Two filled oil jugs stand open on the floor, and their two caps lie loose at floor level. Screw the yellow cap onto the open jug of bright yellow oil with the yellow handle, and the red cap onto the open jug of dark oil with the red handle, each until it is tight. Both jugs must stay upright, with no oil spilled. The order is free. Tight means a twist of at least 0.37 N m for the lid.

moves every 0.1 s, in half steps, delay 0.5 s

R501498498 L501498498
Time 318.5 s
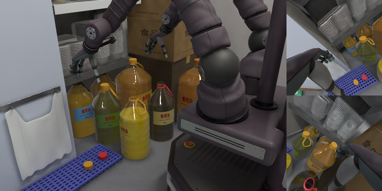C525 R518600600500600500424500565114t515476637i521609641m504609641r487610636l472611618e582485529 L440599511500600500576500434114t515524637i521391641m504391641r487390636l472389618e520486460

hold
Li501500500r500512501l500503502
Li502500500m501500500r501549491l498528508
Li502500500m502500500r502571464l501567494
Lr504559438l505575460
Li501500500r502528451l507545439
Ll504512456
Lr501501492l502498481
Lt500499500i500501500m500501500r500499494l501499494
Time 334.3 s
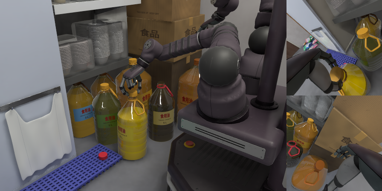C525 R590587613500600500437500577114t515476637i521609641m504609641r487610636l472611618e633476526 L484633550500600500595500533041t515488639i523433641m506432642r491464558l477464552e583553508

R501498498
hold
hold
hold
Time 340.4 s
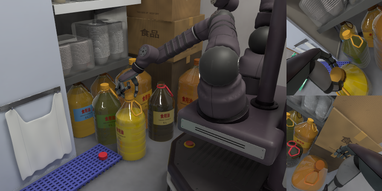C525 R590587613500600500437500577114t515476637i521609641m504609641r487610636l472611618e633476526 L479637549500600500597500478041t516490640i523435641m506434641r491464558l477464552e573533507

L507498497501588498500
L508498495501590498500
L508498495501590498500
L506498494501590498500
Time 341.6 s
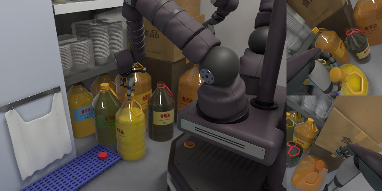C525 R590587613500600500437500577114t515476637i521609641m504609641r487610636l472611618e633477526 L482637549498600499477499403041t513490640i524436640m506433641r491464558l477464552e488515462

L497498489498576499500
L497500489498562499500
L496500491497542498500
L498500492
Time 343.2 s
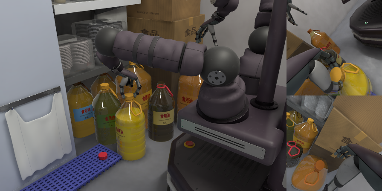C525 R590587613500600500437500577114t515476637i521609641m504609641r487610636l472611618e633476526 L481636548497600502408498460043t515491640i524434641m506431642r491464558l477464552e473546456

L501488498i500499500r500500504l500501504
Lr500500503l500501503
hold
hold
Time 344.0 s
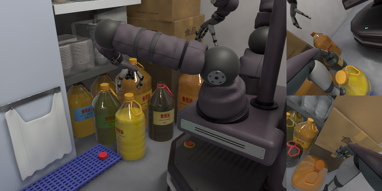C525 R590587613500600500437500577114t515476637i521609641m504609641r487610636l472611618e633476526 L481626547497600501408498460080t515505639i524411640m506410641r491468570l478469563e474540454

L498500499500470500500t500497500i500504500m500503500
L498500499501460498500t500498500i500505500m500505500
L498500499501454498500t500498500i500505500m500505500
L498502499500452500500t500497500i500504500m500505500
L498502499500452500500t500501500m500501500
L498502499502450501500t500497500i500503499m500503499r500500499l500500499
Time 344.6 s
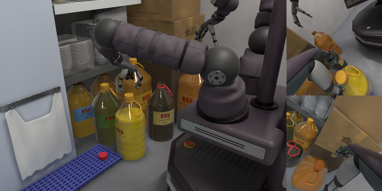C525 R590587613500600500437500577114t515476637i521609641m504609641r487610636l472611618e633476526 L481627547497600500413498450070t515500640i524416641m506415641r491468570l478469563e474539453

L498502499503450499500i500501500m500501500r500500501l499500500
L497500501503450499500i500502500m500502500r500499500
L497500501501452498500i500499500m500499500r500500501l500500501
L497502501500452500500
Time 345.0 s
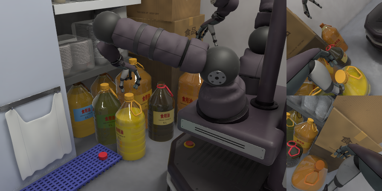C525 R590587613500600500437500577114t515476637i521609641m504609641r487610636l472611618e633476526 L480627547498600499428498431061t515497640i524421641m506421641r491468570l478469563e474532450

L500502500500452500500m500499500
L500502500500450500500
L498502499500450500500
L498502499500450500500
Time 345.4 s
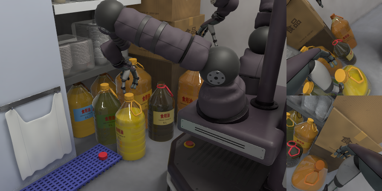C525 R590587613500600500437500577114t515476637i521609641m504609641r487610636l472611618e633476526 L480628547498600500450499413057t515495640i524423640m506422641r491467570l477469563e478523449

L498502499502450501500
L496500500502452501500
L496500500502452501500
L496500500500450500500
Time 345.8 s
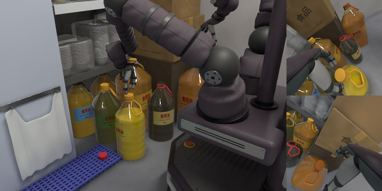C525 R590587613500600500437500577114t515476637i521609641m504609641r487610636l472611618e633476526 L480629548499600499476499403058t515495640i524422640m506421641r491468570l478469563e486512456

L497502501499450502500
L497502501499450502500
L497504501501452503500
L496504500501452503500
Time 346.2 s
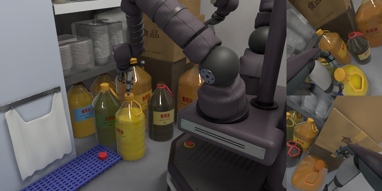C525 R590587613500600500437500577114t515476637i521609641m504609641r487610636l472611618e633476526 L480629548500600499504499400058t515495640i524422640m506421641r491468570l478469563e501504467

L498506499499452502500
L498506499500450500500
L500508500500450500500
L498512499502452501500
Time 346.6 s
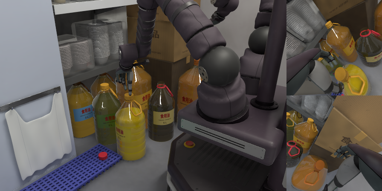C525 R590587613500600500437500577114t515476637i521609641m504609641r487610636l472611618e633476526 L479630548501600499533499406058t515495640i524422640m506421641r491468570l478469563e517501479

L500518500501458503500
L498526499499466502500
L500530500499478502500
L500528500
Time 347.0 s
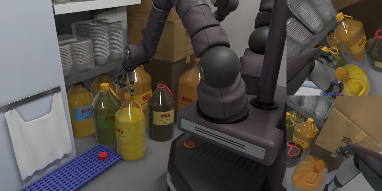C525 R590587613500600500437500577114t515476637i521609641m504609641r487610636l472611618e633476526 L479631548501600500558499419058t515495640i524422640m506421641r491468570l478469563e533503489

L501518498
hold
L501502498
hold
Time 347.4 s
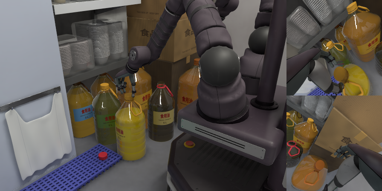C525 R590587613500600500437500577114t515476637i521609641m504609641r487610636l472611618e633476526 L479635548500600500574500433058t515495640i524422640m506421641r491468570l478469563e546511497

hold
hold
Lt500495500i500505500m500505500
hold
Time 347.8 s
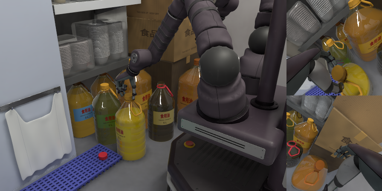C525 R590587613500600500437500577114t515476637i521609641m504609641r487610636l472611618e633476526 L479638548500600500575500434058t515495640i524422640m506421641r491468570l478469563e547513499

Lt500495500i500505500m500505500
Li500504500m500505500
Li500504500m500505500
Lt500499500i500504500m500505500
Lt500498500i500501500m500505500
Lt500497500i500499500m500505500
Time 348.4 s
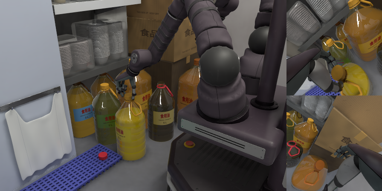C525 R590587613500600500437500577114t515476637i521609641m504609641r487610636l472611618e633476526 L479638548500600500575500434049t515490640i524427640m506426641r491468570l478469563e547513499

Lt500501500i500501500m500501500
Lt500496500i499503500m500502499r500500499l500500499
Lt500492499i499505499m500504498r500500496l500500497
hold
